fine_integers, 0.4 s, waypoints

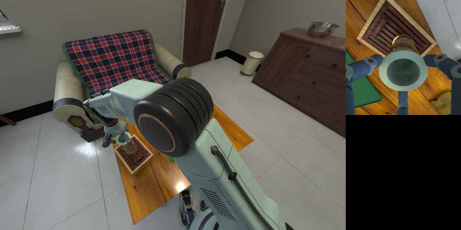R 362 440 880, 0 0 -100, 63 78 0, 73, tips 0 -44 146, 38 22 147, -40 22 147. Base. Camera 53 203 1431, 62 -5 -78, -9 -100 0
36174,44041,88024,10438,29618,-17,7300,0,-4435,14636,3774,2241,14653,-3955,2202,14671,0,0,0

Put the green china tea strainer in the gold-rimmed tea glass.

36165,44079,84027,10525,29604,46,5809,0,-3544,14559,2663,1536,14442,-2823,1461,14471,-29,5,0
